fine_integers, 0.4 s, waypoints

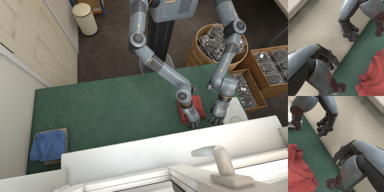R 770 -76 111, 12 -2 -99, 92 38 10, 45, tips 17 16 124, 26 77 125, 6 77 125, -15 77 121. L 781 56 114, 13 -1 -99, -88 46 -11, 45, tips 17 -16 123, 26 -77 124, 6 -77 124, -15 -77 121. Base. Camera 901 -396 974, -36 9 -93, 22 97 1
77016,-7589,11140,16897,25199,766,4455,1723,1596,12362,2628,7698,12480,560,7705,12465,-1528,7705,12094,78103,5582,11444,-15786,25926,-1059,4488,1714,-1592,12350,2631,-7729,12448,560,-7732,12433,-1529,-7722,12101,0,0,0

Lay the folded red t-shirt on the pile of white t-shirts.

76410,-7625,12052,16906,25234,744,4496,1731,1606,12364,2645,7769,12470,560,7761,12446,-1572,7707,12091,77415,5719,12338,-15794,25968,-1045,4497,1722,-1580,12348,2653,-7780,12459,560,-7779,12431,-1515,-7669,12069,1,0,4
